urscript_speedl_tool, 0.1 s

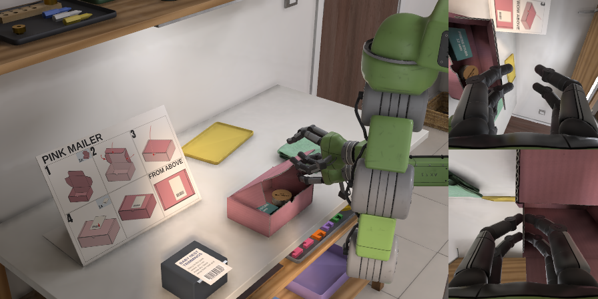R 220 882 1484, -75 30 59, -61 6 -79, 0, tips 19 -6 146, 18 8 147, -18 7 146, -18 -7 146. L 189 757 1376, -75 25 61, -19 -97 16, 36, tips 18 26 146, 18 -25 147, -18 -25 146, -18 26 147. Base. Camera 993, 0 48 88, 100 0 0

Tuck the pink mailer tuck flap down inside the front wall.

speedl(in_tool([0.000, 0.000, 0.000, 0.00, 0.00, 0.00]), a=5) # right
rq_move(255) # right
set_thumb([0.000, 0.000, 0.000]) # right
set_index([0.000, 0.000, 0.000]) # right
set_middle([0.000, 0.000, 0.000]) # right
set_ring([0.000, 0.000, 0.000]) # right
speedl(in_tool([-0.001, -0.069, -0.038, -0.19, 0.01, -0.01]), a=5) # left
rq_move(182) # left
set_thumb([0.000, 0.000, 0.000]) # left
set_index([0.000, 0.000, 0.000]) # left
set_middle([0.000, 0.000, 0.000]) # left
set_ring([0.000, 0.000, 0.000]) # left
set_base([0.000, 0.000, 0.00])
